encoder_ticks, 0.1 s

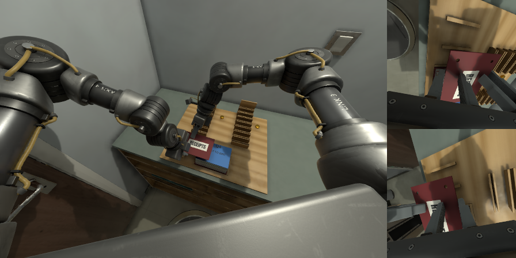R joints 94 24 -105 97 -59 20 109, 494 -87 109, -20 36 -91, 80 -47 -36, 28. L joints 102 3 -114 122 -51 -22 -99, 415 -36 106, 22 -34 -91, 80 -47 37, 28. Torso joints 802. Base. Camera 125 -15 612, 62 -11 -78, -18 -98 0
3121,2324,855,3154,1377,2271,3285,28,3211,2083,752,3433,1473,1803,920,28,802,0,0,2048

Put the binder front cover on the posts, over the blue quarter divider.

3124,2399,839,3240,1390,2257,3285,26,3207,1997,765,3410,1452,1785,991,26,803,0,0,2048
